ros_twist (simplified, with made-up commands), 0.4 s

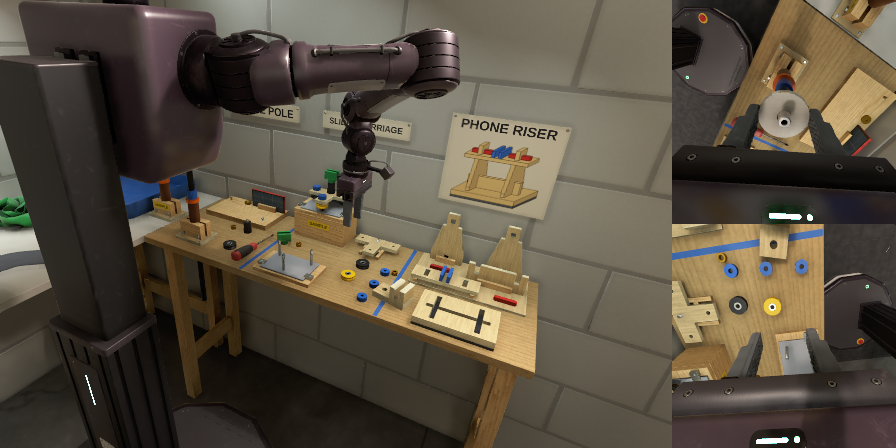R 402 -299 211, 0 0 -100, -100 5 0, 50. L 392 257 260, 0 0 -100, 91 42 0, 56. Base. Camera -466 -650 649, 82 37 -44, 44 -90 5

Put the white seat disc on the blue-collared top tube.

right_twist: {linear: {x: 0.000, y: 0.000, z: 0.000}, angular: {x: 0.00, y: 0.00, z: 0.00}}
right_gripper: {position: 0.050}
left_twist: {linear: {x: 0.000, y: 0.002, z: -0.015}, angular: {x: 0.00, y: 0.00, z: 0.00}}
left_gripper: {position: 0.047}
cmd_vel: {linear: {x: 0.000, y: 0.000}, angular: {z: 0.000}}
